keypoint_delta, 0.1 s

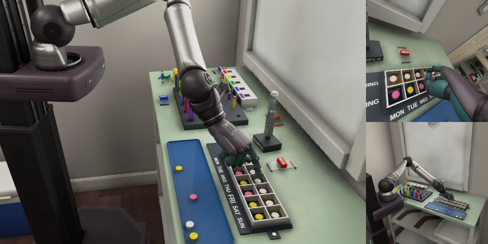R 129 531 660, 0 100 0, 81 0 -59, 0, tips 32 78 95, 29 110 122, 5 40 64, -10 38 59, -22 37 54. Base. Camera 571, 0 51 86, 100 1 0

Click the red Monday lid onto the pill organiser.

R500515495501499500501499500t500500500i500499500m500500500r500500500l500500500
